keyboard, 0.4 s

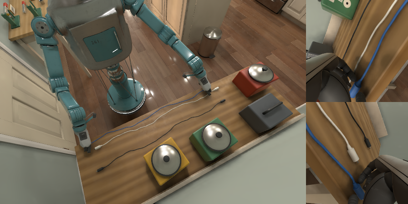R -433 829 138, -34 92 -17, 42 -1 -91, 16, tips 17 25 106, 17 68 107, 6 44 74. L 314 829 495, 35 92 16, -44 1 90, 15, tips 17 -26 106, 17 -68 107, 6 -43 74. Base. Camera 826, -5 89 45, 100 5 0

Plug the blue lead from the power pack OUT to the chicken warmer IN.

R> r2 w1 x7 thumb 0 5 -1 index 0 -7 -1 L> r2 x7 thumb 1 -4 1 index 1 7 -1
